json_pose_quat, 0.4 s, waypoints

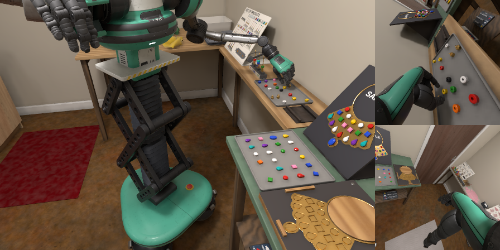R 342 -377 1241, 0 0 -100, 100 0 0, 96, tips 15 -12 123, 21 106 124, 4 106 125, -13 107 122, -28 104 102. L 350 556 835, 22 37 -90, -90 43 -4, 11, tips 15 -28 124, 15 -66 126, 6 -43 74, -9 -41 66, -21 -39 59. Base. Camera 780 -553 1334, -59 59 -55, 73 69 -4
{"right": {"position": [0.342, -0.377, 1.241], "rotation": [0.002, -0.707, -0.707, 0.001], "gripper": 0.096, "thumb": [0.015, -0.012, 0.123], "index": [0.021, 0.106, 0.124], "middle": [0.004, 0.106, 0.125], "ring": [-0.013, 0.107, 0.122], "little": [-0.028, 0.104, 0.102]}, "left": {"position": [0.350, 0.556, 0.835], "rotation": [0.195, -0.523, 0.824, 0.099], "gripper": 0.011, "thumb": [0.015, -0.028, 0.124], "index": [0.015, -0.066, 0.126], "middle": [0.006, -0.043, 0.074], "ring": [-0.009, -0.041, 0.066], "little": [-0.021, -0.039, 0.059]}, "base": [0.000, 0.000, 0.000]}

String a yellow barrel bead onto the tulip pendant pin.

{"left": {"position": [0.350, 0.558, 0.816], "rotation": [0.196, -0.522, 0.824, 0.100], "gripper": 0.012, "thumb": [0.015, -0.028, 0.125], "index": [0.015, -0.065, 0.126], "middle": [0.007, -0.043, 0.074], "ring": [-0.009, -0.041, 0.065]}}
